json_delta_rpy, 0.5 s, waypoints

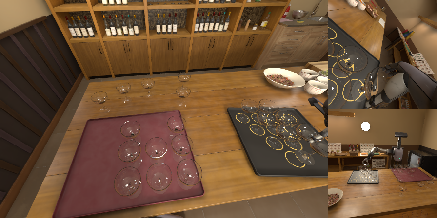R 433 -552 1076, -1 -1 -100, -15 -99 1, 81, tips 9 -7 104, 18 87 103, 3 88 103, -12 87 101. Base. Camera 130 7 1499, 68 9 -72, 13 -99 0

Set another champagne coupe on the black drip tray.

{"arm": {"position": {"x": 9.0, "y": 1.1, "z": -42.4}, "rotation": {"roll": -0.3, "pitch": 0.3, "yaw": 0.0}, "grip": 0.83, "thumb": {"thumb_x": -0.7, "thumb_y": 11.1, "thumb_z": 1.9}, "index": {"index_x": -0.6, "index_y": -3.9, "index_z": 0.9}, "middle": {"middle_x": 0.3, "middle_y": -4.1, "middle_z": -0.3}, "ring": {"ring_x": 0.8, "ring_y": -4.5, "ring_z": 0.9}}, "base": {"forward": 0.0, "left": 0.1, "turn_left": 0.0}}
